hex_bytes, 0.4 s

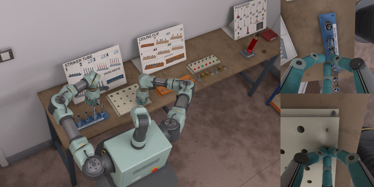R 194 1655 1244, 0 100 0, 3 0 -100, 1, tips 0 -8 147, 8 4 148, -7 4 148. L -124 1515 1105, 0 100 0, 80 0 -60, 9, tips 0 13 147, 11 -6 146, -11 -6 147. Base. Camera 1687, 9 78 62, 99 -11 0

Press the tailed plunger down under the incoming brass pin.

7F680A70A8097F9800FFF8008107F67FB7F97FB80F7F87F0800800800800800800EDD800800800800800800800800800800800800
